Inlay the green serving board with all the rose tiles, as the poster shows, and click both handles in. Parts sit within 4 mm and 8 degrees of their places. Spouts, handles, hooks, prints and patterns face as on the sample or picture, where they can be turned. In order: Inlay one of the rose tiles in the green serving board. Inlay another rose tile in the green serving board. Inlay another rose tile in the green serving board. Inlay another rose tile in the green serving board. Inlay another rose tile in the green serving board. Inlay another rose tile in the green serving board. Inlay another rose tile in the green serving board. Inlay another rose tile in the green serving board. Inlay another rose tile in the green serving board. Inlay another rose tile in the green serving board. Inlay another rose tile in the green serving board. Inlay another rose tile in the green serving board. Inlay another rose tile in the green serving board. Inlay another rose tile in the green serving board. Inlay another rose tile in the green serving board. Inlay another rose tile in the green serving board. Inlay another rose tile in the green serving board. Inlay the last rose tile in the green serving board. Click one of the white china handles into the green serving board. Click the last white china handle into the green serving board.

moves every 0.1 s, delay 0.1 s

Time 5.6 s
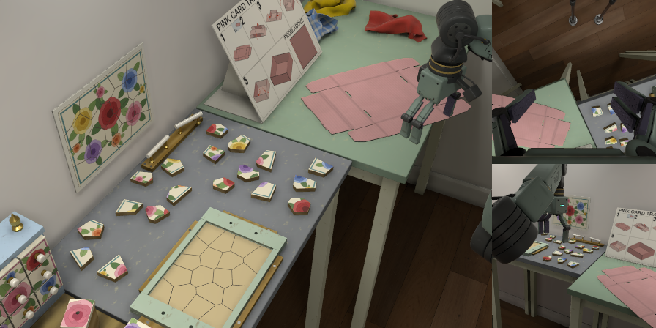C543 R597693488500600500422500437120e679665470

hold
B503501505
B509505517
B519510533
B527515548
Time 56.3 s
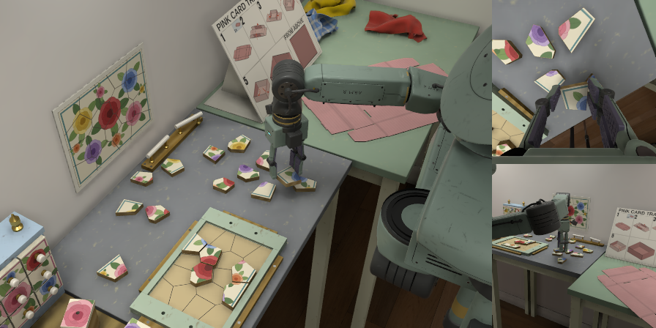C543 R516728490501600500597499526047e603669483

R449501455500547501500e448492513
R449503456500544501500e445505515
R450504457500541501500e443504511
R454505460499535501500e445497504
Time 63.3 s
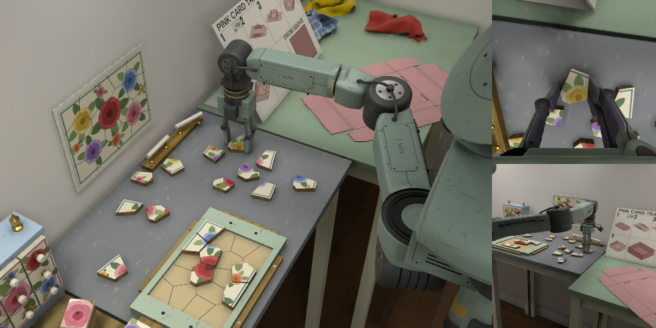C543 R493738533500600500593500462048e573681492

R500501500500500500494
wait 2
R500495500
R500488500
R499481498500496500500
R498478495500490500500
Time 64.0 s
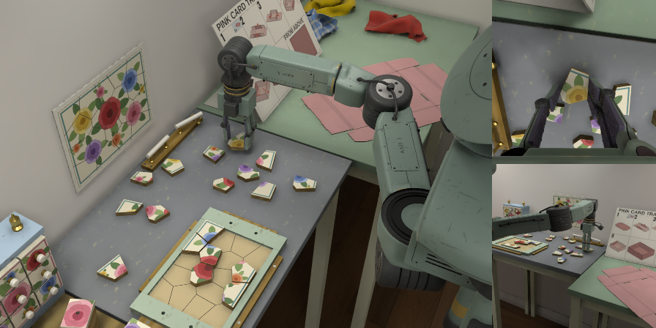C543 R493734533500600500593500464048e573679492

R497481487500477500500
R495487476500466500500
R492494462500458500500
R489497450499455500500
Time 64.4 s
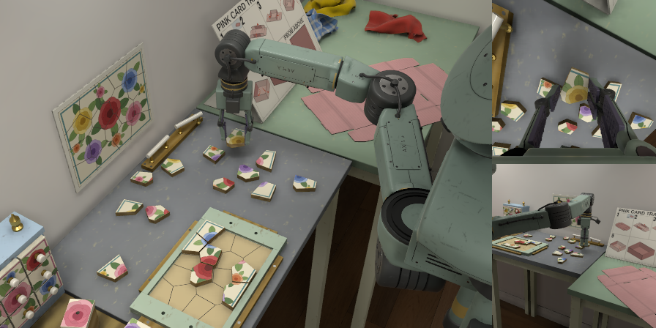C543 R491728523500600501600500507048e575676491

R488500442499454500500
R487500436499454500500
R486500434499455500500e493507502
R485500432499453500500
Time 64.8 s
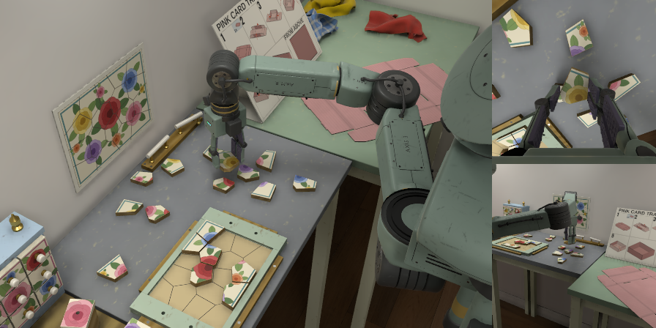C543 R485728498500600501574500567048e575677491

R486501435499454499500
R486501433499454499500
R486500433499454500500
R486500433499454500500
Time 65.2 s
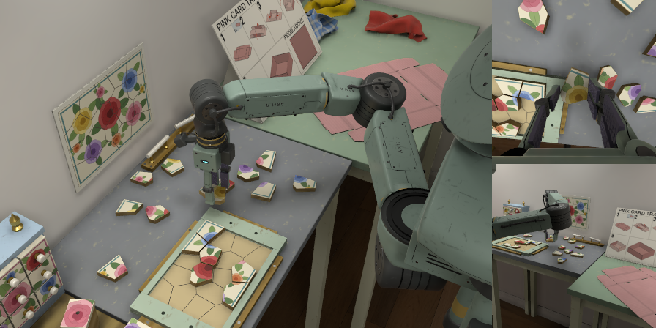C543 R479728471500600501518499598048e566679492

R486500434499454500500
R485500434499454500500
R486501434499454500500
R486501435499454500500
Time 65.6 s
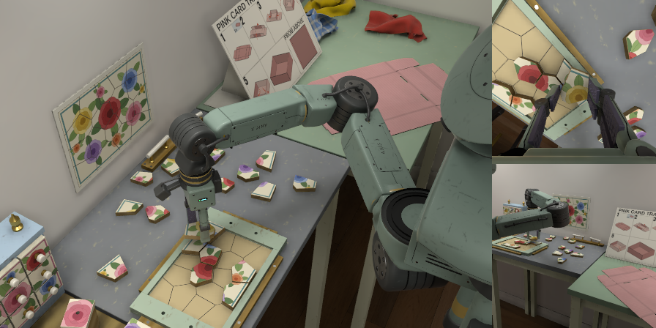C543 R472728443500600500453500588048e548680490

R487502440499455500500
R488504445499455500500
R491505457499457500500
R493505468499460500500
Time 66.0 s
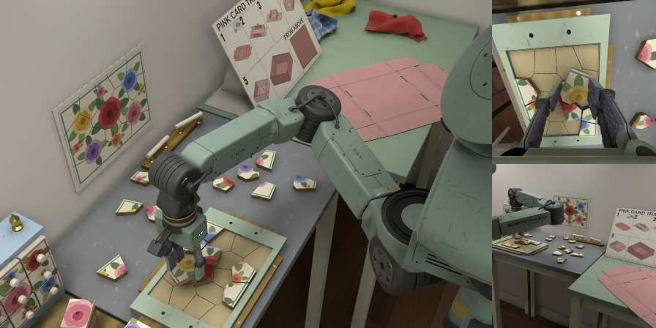C543 R467730420501600500409500542048e530682483

R496503481499471501500e484511493
R498502491500483501500
R499501498500493500500
R500500500
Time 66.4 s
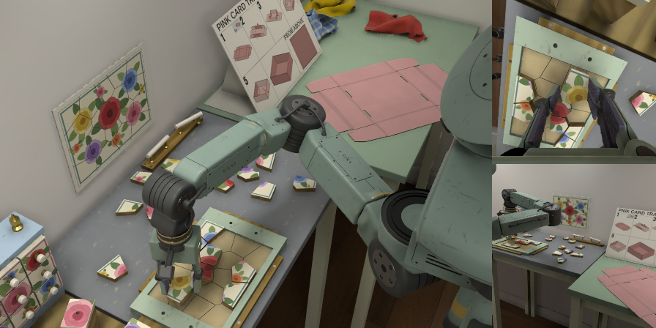C543 R466731415500600500401500513048e526685481

hold
hold
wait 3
R500502500
R500503500
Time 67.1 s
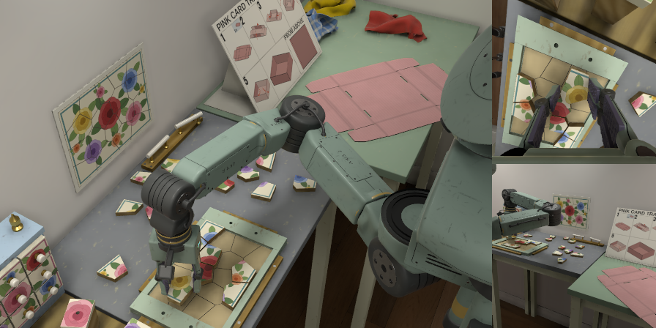C543 R466731415500600500401500513048e526685481

R500505500
R500505500
R500506500
R500507500
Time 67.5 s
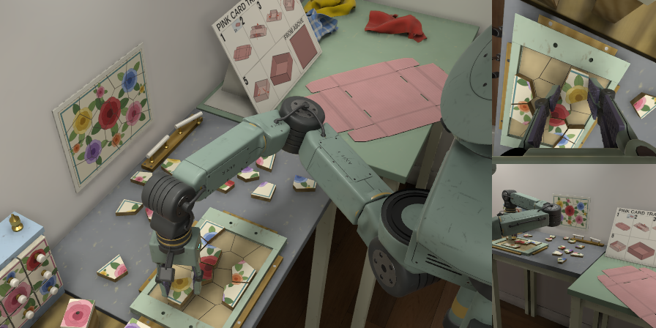C543 R466733415500600500401500513048e526686482

R500507500
R500505500
R500503500
hold
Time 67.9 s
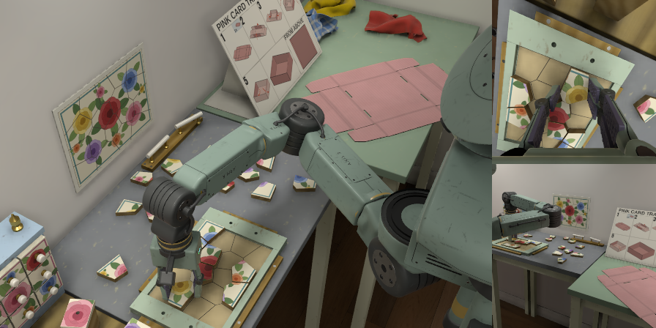C543 R466735415500600500401500514048e526687482

hold
R500500500500500500510
R500500500500500500507
hold
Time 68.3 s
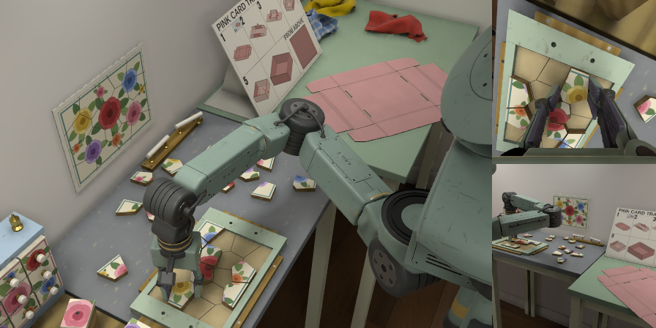C543 R466735415500600500401500514052e526687482

hold
R500498500
R500494500
R499490502
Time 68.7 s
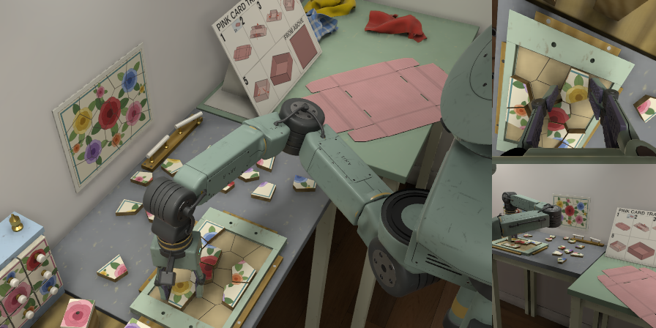C543 R466734415500600500401500514055e526687482

R498488504500499500500
R495490512500495500500e506491502
R491493524500490500500e514484505
R487496538500483500500
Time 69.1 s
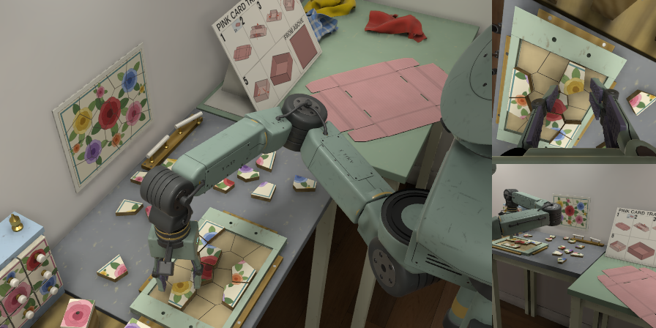C543 R464730420500600500400500506055e528682482

R482498551500476500500
R478501559500470500500
R477502562500466500500e514498506
R477503563501465500500e511495504
